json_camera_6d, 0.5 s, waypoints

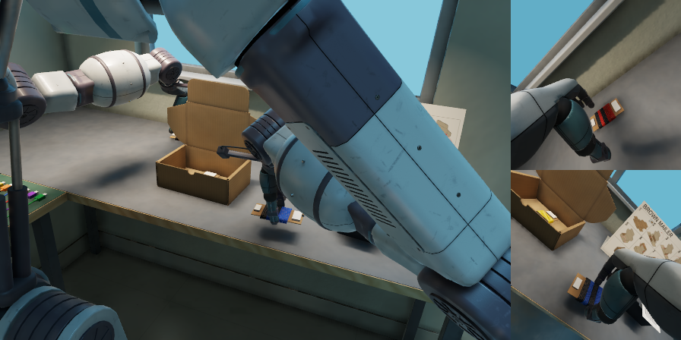R 54 90 961, 6 91 41, 29 -41 87, 33, tips 21 20 153, 22 90 154, 9 56 79. L -263 -167 1419, -19 85 48, -30 42 -86, 65, tips 21 0 153, 21 -116 155, 9 -55 93. Base. Camera 575, 5 -89 -44
{"right": {"position": [0.054, 0.090, 0.961], "rotation": [-0.955, -0.063, 0.291, 0.291, -0.406, 0.866], "gripper": 0.033, "thumb": [0.021, 0.020, 0.153], "index": [0.022, 0.090, 0.154], "middle": [0.009, 0.056, 0.079]}, "left": {"position": [-0.263, -0.167, 1.419], "rotation": [0.935, 0.309, -0.175, -0.299, 0.417, -0.858], "gripper": 0.065, "thumb": [0.021, 0.000, 0.153], "index": [0.021, -0.116, 0.155], "middle": [0.009, -0.055, 0.093]}, "base": [0.000, 0.000, 0.000]}

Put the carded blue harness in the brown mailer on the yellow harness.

{"right": {"position": [-0.001, 0.035, 1.011], "rotation": [-0.950, 0.197, -0.241, -0.306, -0.441, 0.844], "gripper": 0.018, "thumb": [0.023, 0.037, 0.151], "index": [0.025, 0.072, 0.150], "middle": [0.009, 0.056, 0.079]}, "left": {"position": [-0.263, -0.165, 1.420], "rotation": [0.935, 0.309, -0.176, -0.299, 0.415, -0.859], "gripper": 0.065, "thumb": [0.021, 0.000, 0.153], "index": [0.021, -0.117, 0.155], "middle": [0.009, -0.055, 0.093]}, "base": [0.000, 0.000, 0.000]}
